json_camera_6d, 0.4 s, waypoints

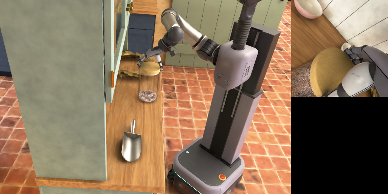R 24 -136 1320, -7 82 57, -99 -12 5, 81, tips 13 -12 102, 18 94 100, 3 94 104, -10 91 102. Camera 815, 7 -82 -57
{"arm": {"position": [0.024, -0.136, 1.320], "rotation": [-0.107, 0.565, -0.818, -0.992, -0.116, 0.050], "gripper": 0.081, "thumb": [0.013, -0.012, 0.102], "index": [0.018, 0.094, 0.100], "middle": [0.003, 0.094, 0.104], "ring": [-0.010, 0.091, 0.102]}}

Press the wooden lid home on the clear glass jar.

{"arm": {"position": [0.023, -0.132, 1.323], "rotation": [-0.107, 0.564, -0.819, -0.992, -0.118, 0.048], "gripper": 0.078, "thumb": [0.011, 0.005, 0.104], "index": [0.015, 0.077, 0.104], "middle": [0.004, 0.075, 0.106], "ring": [-0.009, 0.083, 0.104]}}
